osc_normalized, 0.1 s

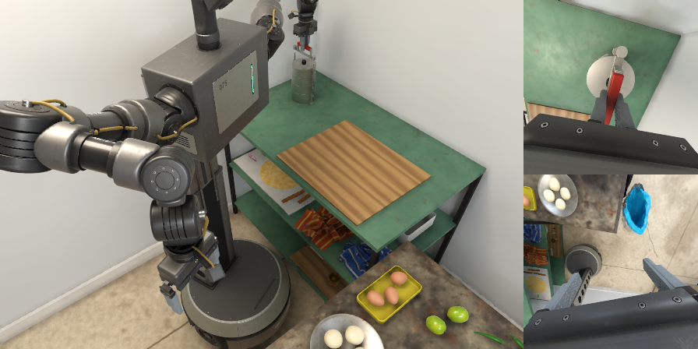R 372 -516 464, 0 0 -100, 0 -100 0, 110. L -60 825 284, 0 -1 -100, 38 92 0, 15. Base. Camera 722 -780 1163, -40 60 -70, 85 52 -4

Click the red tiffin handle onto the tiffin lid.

[0.000, 0.000, 0.000, 0.000, 0.000, 0.000, -1.00, 0.000, -0.006, -0.026, -0.008, -0.013, 0.001, 1.00, 0.000, 0.000, 0.000]
